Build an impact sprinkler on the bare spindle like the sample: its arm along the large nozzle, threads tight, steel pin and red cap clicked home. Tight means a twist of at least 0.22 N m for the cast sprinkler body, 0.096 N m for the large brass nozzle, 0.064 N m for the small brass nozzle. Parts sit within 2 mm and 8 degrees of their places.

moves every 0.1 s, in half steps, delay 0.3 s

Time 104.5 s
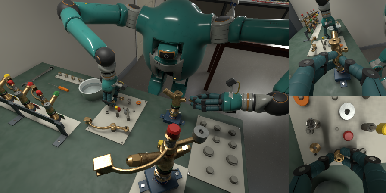C543 R462626375500600500460500408010t500486645i512513646m488514647e415545430 L545597349415534539548521585003t500510645i512491647m488489646e643544373

R561454487480480463500e483494528
R572450484472474455500
R579446483466470452500
R586444482463470452500t500508497i500494497m500492497
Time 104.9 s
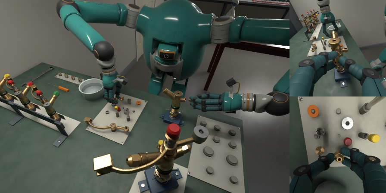C543 R467619374509599496465499406010t500486645i512513647m488515647e414544432 L545597349415534539548521585003t500510645i512491647m488489646e643544373

R588444480462474453500t500509497i500493497m500491497
R585444480460476455500i500492497
R581448482458476455500
R574452483456480456500e494552503
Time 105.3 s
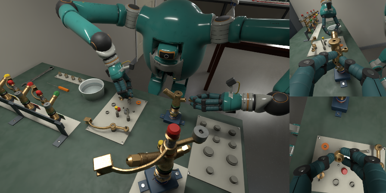C543 R485607370544587479484485402010t500486645i512513646m488515647e410547438 L545597349415534539548521585003t500510645i512491647m488489646e643544373

R562460486460486463500t500510496i500494498
R549468487466490472500
R528484494480494483500
R510496499t500506498i500496499m500494498
